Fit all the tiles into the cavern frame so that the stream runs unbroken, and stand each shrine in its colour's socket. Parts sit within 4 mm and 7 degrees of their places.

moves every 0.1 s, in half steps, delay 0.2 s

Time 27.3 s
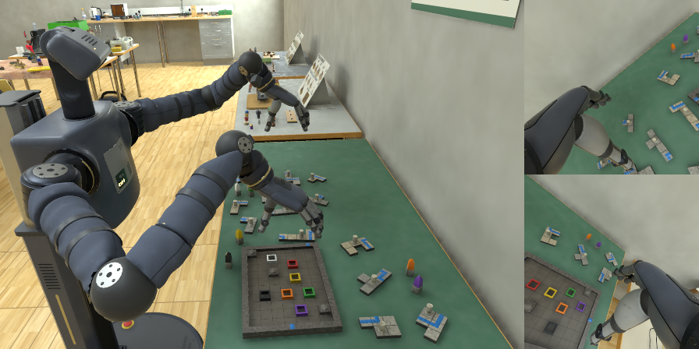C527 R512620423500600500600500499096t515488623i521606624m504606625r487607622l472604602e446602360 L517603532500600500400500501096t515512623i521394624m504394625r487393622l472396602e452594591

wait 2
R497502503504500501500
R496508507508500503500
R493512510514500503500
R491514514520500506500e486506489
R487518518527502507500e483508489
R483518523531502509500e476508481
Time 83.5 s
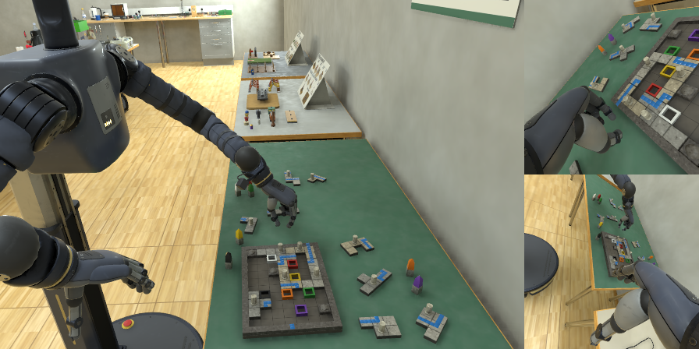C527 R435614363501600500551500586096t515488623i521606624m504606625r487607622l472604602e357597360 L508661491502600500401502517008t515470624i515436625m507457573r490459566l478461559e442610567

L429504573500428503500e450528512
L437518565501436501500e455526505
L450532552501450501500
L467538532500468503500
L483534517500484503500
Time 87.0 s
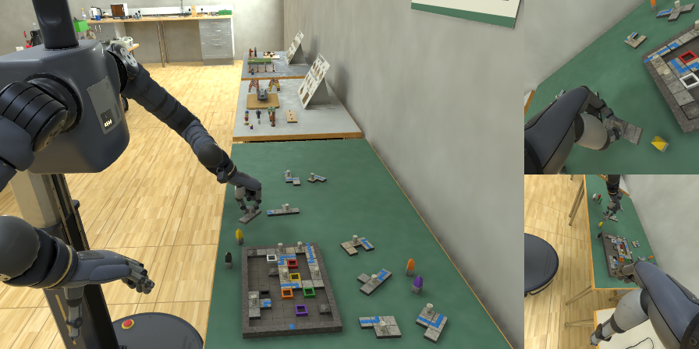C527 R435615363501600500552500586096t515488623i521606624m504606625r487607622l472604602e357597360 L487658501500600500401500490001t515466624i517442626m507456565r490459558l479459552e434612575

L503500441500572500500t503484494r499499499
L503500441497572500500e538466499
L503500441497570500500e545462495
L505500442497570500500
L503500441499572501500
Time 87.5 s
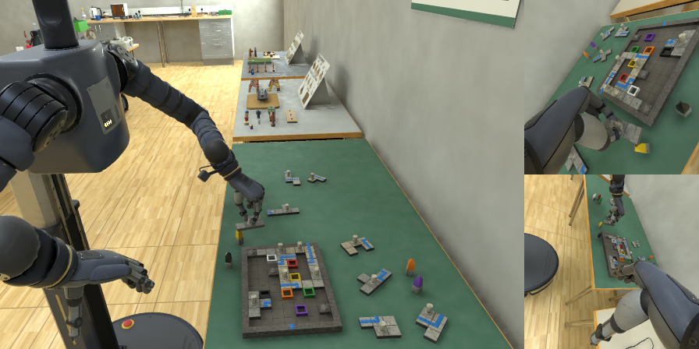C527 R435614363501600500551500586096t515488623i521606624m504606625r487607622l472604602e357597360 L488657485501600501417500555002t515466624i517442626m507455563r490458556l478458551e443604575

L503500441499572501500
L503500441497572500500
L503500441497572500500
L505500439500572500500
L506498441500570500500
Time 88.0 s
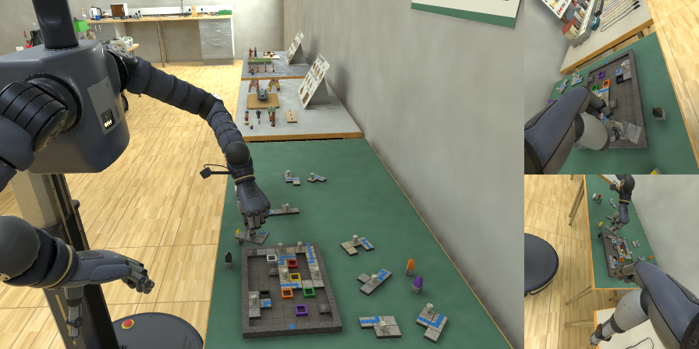C527 R435615363501600500551500586096t515488623i521606624m504606625r487607622l472604602e357597360 L488658470501600500464500593002t515466624i517442626m507455563r490458556l478458551e455595568

L503498441497570500500
L503500441497572500500
L500504443499570501500
L502522451500560500500
L500542460499548499500
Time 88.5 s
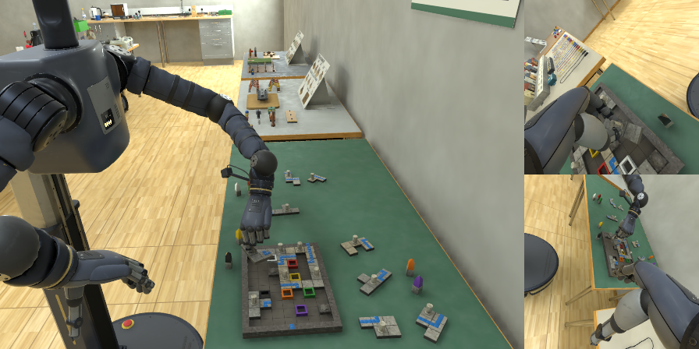C527 R435614363501600500551500586096t515488623i521606624m504606625r487607622l472604602e357597360 L490658452500600499537501593002t515466624i517442626m507455563r490458556l478458551e466592539

L499544476499530499500
L501532490499514499500
L501522499
L500514500
L501506501501500499500
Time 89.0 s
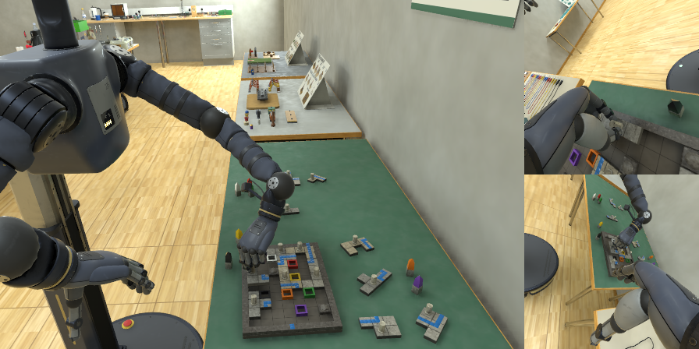C527 R435615363501600500551500586096t515488623i521606624m504606625r487607622l472604602e357597360 L490667445499600498564502577002t515466624i517442626m507455563r490458556l478458551e463595521

hold
hold
hold
hold
L503502503497500500500
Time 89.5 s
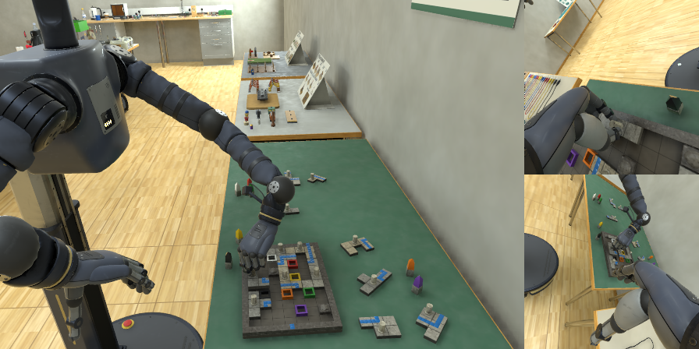C527 R435615363501600500551500586096t515488623i521606624m504606625r487607622l472604602e357597360 L490668445500600499564501577002t515466624i517442626m507455563r490458556l478458551e463595520

L503504503496498499500
L503506503
L501508501
L499510499
L497510497
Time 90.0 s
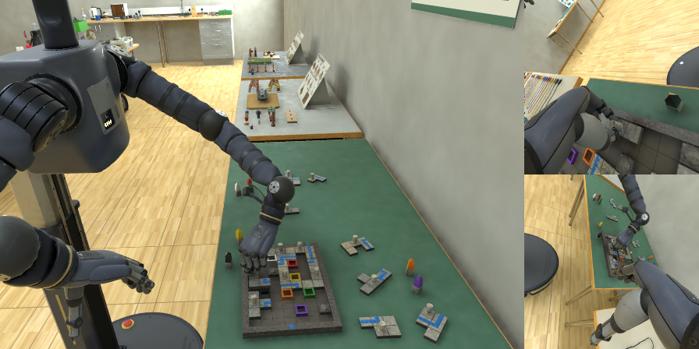C527 R435615363501600500551500586096t515488623i521606624m504606625r487607622l472604602e357597360 L491669445501600497563502577002t515466624i517442626m507455563r490458556l478458551e463596521

L497510497
L497510497
hold
hold
Lt503484495r500499500
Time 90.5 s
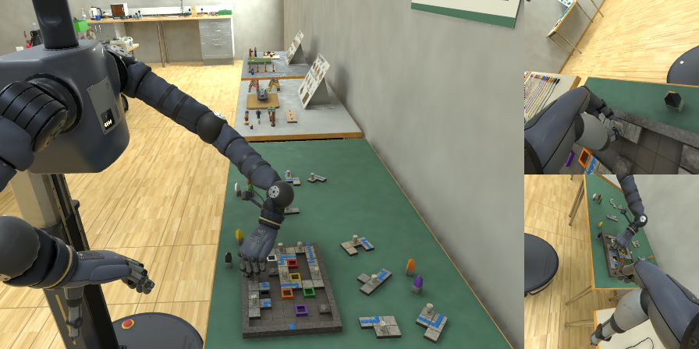C527 R435615363501600500551500586096t515488623i521606624m504606625r487607622l472604602e357597360 L490672445501600497563502577002t515466624i517442626m507455563r490458556l478458551e461597519

hold
L500500500t502488496i501512495
R500492506 Lt500496499i500504499
R500484511 L500498500t500501500i500499500r500501500
R500482525 L500490500t500502500i501498500
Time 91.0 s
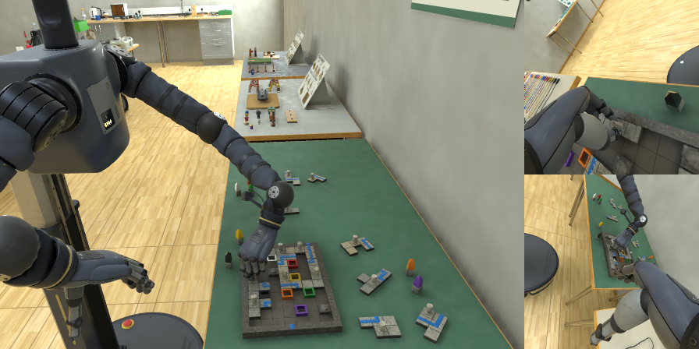C527 R435614363501600500552500586096t515488623i521606624m504606625r487607622l472604602e357597360 L490672445501600497563502577002t516466624i516442625m507455563r490457556l478458551e461597519

R501486541 L500478500t500503500i500497500
R500498548 L500458500e515480521
R500510545501500501500 L500440503e521472530
R500516531 L500432503i499498500m500501505r500500503l500500503e521472530
R500516517 L499436501m500501504r500501504l500501503e517474523
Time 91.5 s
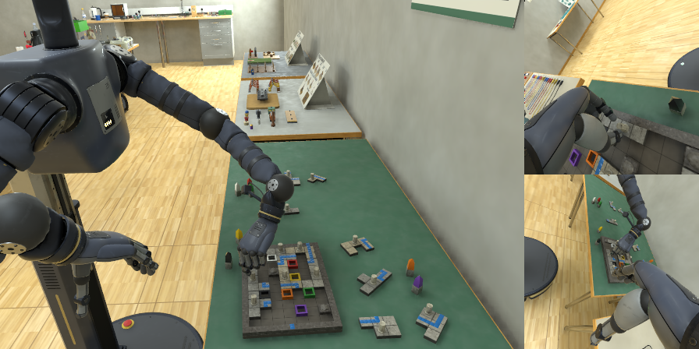C527 R435612373501600500551500586096t515488623i521606624m504606625r487607622l472604602e357597360 L490665444501600497563502577007t515469624i516438626m507455563r490458556l478458551e463595522

L499452499m500501508r500501507l501502506e511480514
L500470500m500500505l500501504e507488507
R500500500 L500486500r500501504l500500503e503494503
Lm499500502r500500502l500500502
Lm499500502r500500502
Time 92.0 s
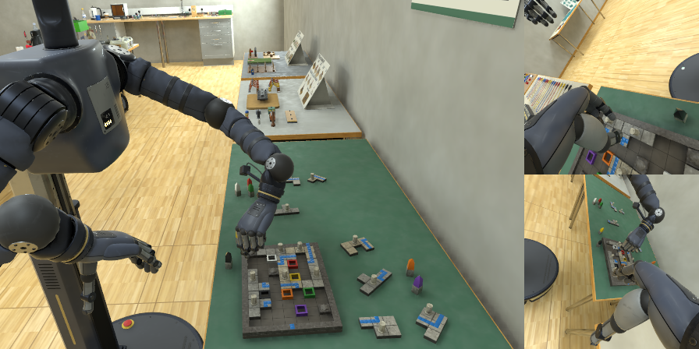C527 R435614376500600500551500586096t515488623i521606624m504606625r487607622l472604602e356598362 L490652445501600497563502577008t515470624i515436626m507456571r490460564l478460557e467589528

Lm500500502
Lm500500502l501500501
Lm500500502r500500501 B500500504
B500500511
Ll500501501 B500500519
B500500527
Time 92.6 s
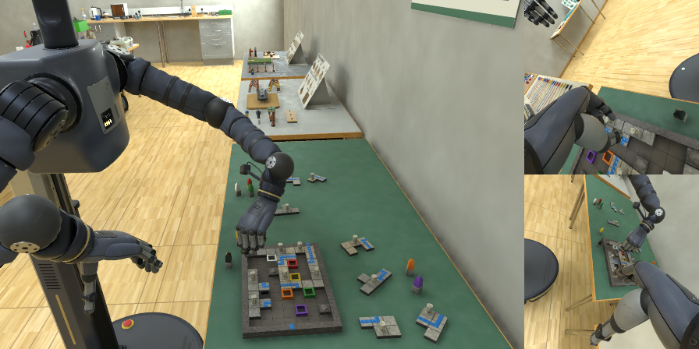C527 R436614376500600500551500586096t515488623i521606624m504606625r487607622l472604602e356598362 L490652445501600497563502578008t515470624i515436626m506457574r490460566l479460559e467589528

R503500503 B500500534
B500500541
L500500503 B500500547
B500500553
B500500558
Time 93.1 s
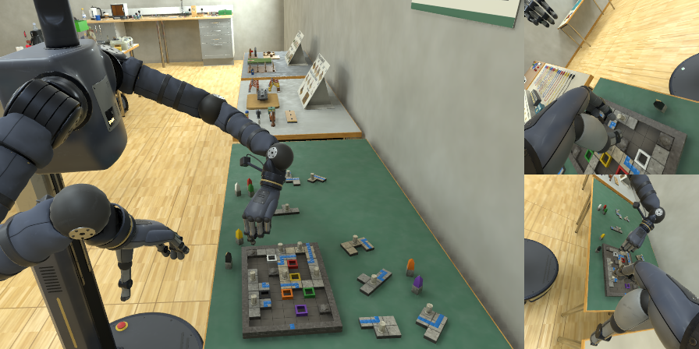C527 R450615386500600500538500593096t515488623i521606624m504606625r487607622l472604602e373598360 L494652462501600497551502586008t515470624i515436626m506457574r490460566l479461560e459589541

B500500564
B500500569
R500500503 B500500573
B500500576
B500500578
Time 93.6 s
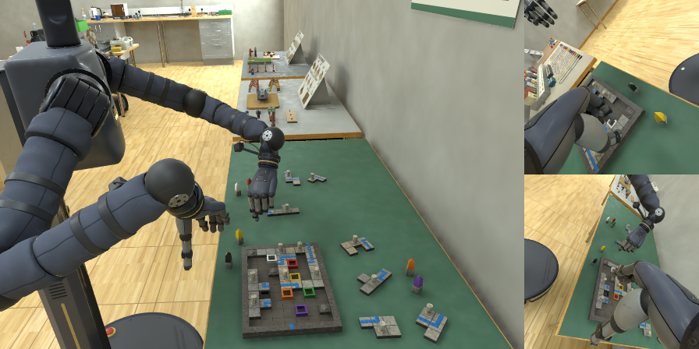C527 R469615405500600500517500599096t515488623i521606624m504606625r487607622l472604602e396598362 L494652489502600497531502595008t515470624i515436626m506457574r490460566l479461560e445589556

L499500501 B500500580
R500498500500498500500 B500500582
B500500583
B500500582
B500500581
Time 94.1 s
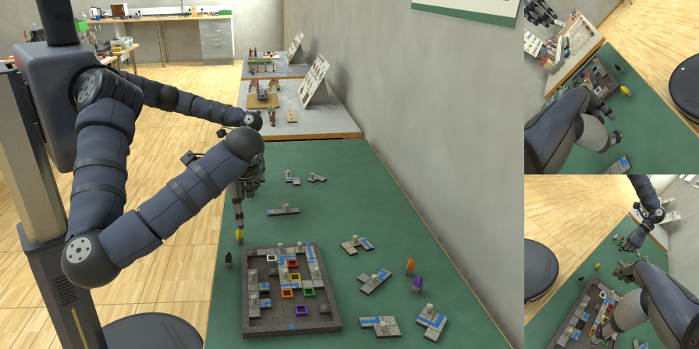C527 R487614441500600500482500598096t515488623i521606624m504606625r487607622l472604602e437598377 L483652528503600498497502600008t515470624i515436626m506457574r490460566l479461560e411589576

B500500579
B500500577
R499500499 B500500574
B500500570
B500500566
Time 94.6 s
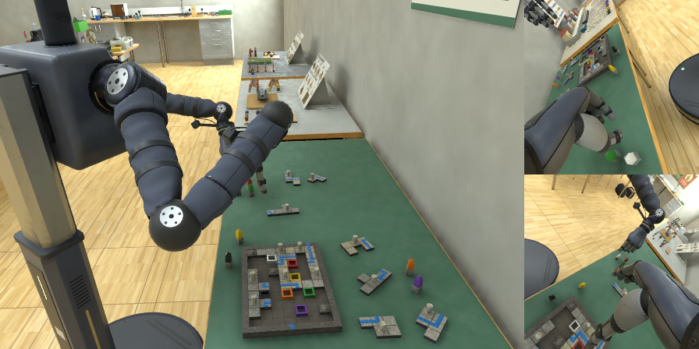C527 R493614476500600500453500589096t515488623i521606624m504606625r487607622l472604602e463598400 L463652558503600499468502595008t515470624i515436626m506457574r490460566l479461560e380589583

B500500561
B500500555
B500500549
L501500499 B500500543
R500500497 B500500536
